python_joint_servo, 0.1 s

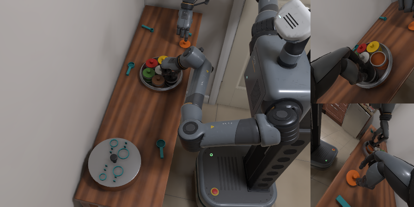R joints -41 79 38 113 120 -79 -74, 353 -453 64, 1 -1 -100, 26 97 -1, 17, tips 17 23 123, 26 70 125, 6 44 75, -13 40 67. L joints 74 18 -80 110 36 -80 79, 433 -200 63, 1 1 -100, -86 51 -1, 3, tips 15 -29 123, 24 -54 124, 6 -45 64, -14 -43 56. Torso joints 646. Base. Camera 492 737 1209, 1 -56 -83, -100 -1 0
right.servo_j([-0.707, 1.375, 0.658, 1.966, 2.095, -1.379, -1.288])
right.gripper.move(0.017)
right.move_thumb(0.017, 0.023, 0.123)
right.move_index(0.026, 0.070, 0.125)
right.move_middle(0.006, 0.044, 0.075)
right.move_ring(-0.013, 0.040, 0.067)
left.servo_j([1.290, 0.307, -1.405, 1.912, 0.630, -1.388, 1.387])
left.gripper.move(0.003)
left.move_thumb(0.015, -0.029, 0.123)
left.move_index(0.024, -0.054, 0.124)
left.move_middle(0.006, -0.045, 0.064)
left.move_ring(-0.014, -0.043, 0.056)
torso.move(0.646)
base.move(0.000, 0.000, 0.000)

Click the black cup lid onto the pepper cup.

right.servo_j([-0.688, 1.374, 0.594, 1.958, 2.076, -1.345, -1.310])
right.gripper.move(0.011)
right.move_thumb(0.017, 0.027, 0.123)
right.move_index(0.026, 0.066, 0.125)
left.servo_j([1.287, 0.313, -1.406, 1.925, 0.626, -1.394, 1.392])
left.gripper.move(0.000)
left.move_thumb(0.015, -0.030, 0.123)
left.move_index(0.024, -0.055, 0.124)
torso.move(0.645)
base.move(0.000, 0.000, -0.001)
